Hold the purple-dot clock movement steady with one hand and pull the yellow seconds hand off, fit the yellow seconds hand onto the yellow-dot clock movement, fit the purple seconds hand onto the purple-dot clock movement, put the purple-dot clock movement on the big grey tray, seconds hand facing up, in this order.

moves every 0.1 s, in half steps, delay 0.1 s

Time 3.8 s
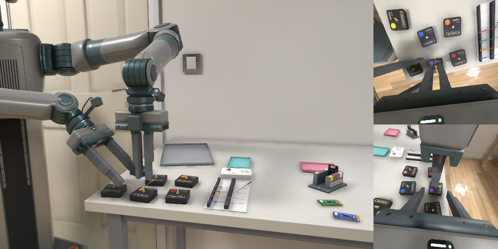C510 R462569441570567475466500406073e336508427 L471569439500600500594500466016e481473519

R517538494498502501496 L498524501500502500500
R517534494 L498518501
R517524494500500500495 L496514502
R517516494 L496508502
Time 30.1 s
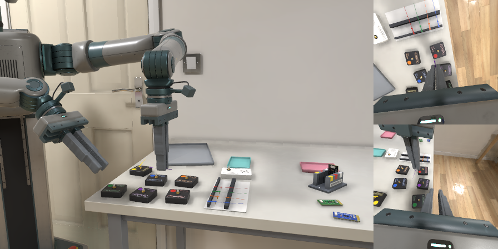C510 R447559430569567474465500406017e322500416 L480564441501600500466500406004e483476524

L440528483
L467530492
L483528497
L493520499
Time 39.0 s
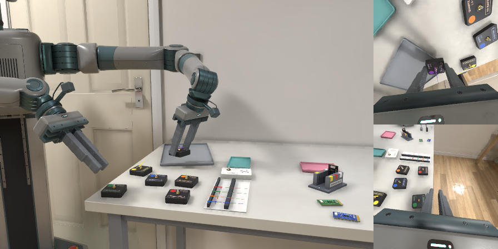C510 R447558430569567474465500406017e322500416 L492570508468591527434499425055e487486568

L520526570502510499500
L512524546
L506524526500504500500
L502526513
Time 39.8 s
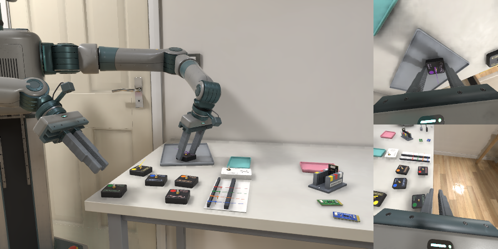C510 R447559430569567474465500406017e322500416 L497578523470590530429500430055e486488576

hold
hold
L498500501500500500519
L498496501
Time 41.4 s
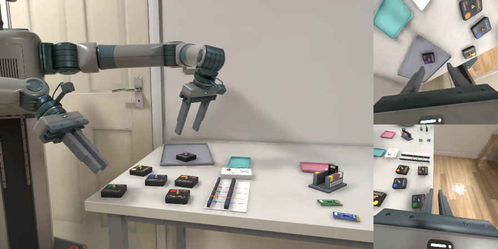C510 R447559430569567474465500406017e322500416 L499551509470591530429500430074e487482568

hold
hold
hold
hold
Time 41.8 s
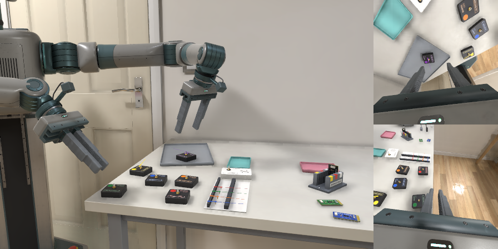C510 R447559430569567474465500406017e322500416 L499550508470591530429500430074e487482567

hold
hold
hold
hold
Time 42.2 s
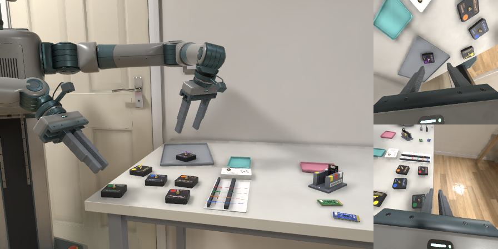C510 R447559430569567474465500406017e322500416 L499550508470591530429500430074e487482567

hold
hold
hold
hold
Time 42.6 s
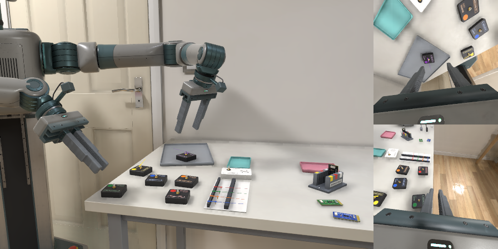C510 R447559430569567474465500406017e322500416 L499550508470591530429500430074e487482567

hold
hold
hold
hold
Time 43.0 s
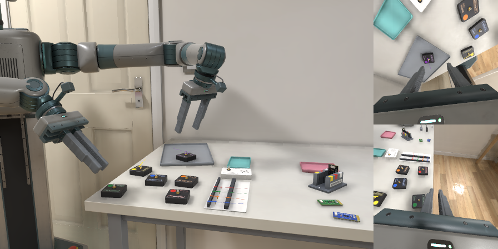C510 R447559430569567474465500406017e322500416 L499550508470591530429500430074e487482567

done
